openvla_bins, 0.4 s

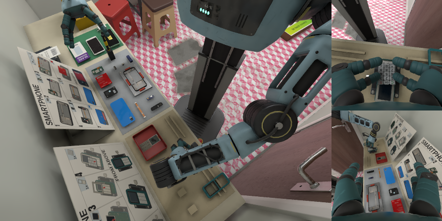R -274 -257 574, 34 93 12, -93 36 -8, 112, tips 19 -66 131, 19 66 131, -19 66 131, -19 -66 131. L 103 170 662, 49 -3 87, 64 69 -34, 16, tips 19 17 108, 19 -15 107, -19 -20 109, -19 20 109. Base. Camera 736, -3 -43 -90

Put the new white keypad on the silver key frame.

128 128 128 128 128 128 255 128 128 128 128 128 128 128 128 128 128 128 128 133 131 137 128 133 139 36 128 128 128 128 128 128 128 128 128 128 128 128 128 128 128
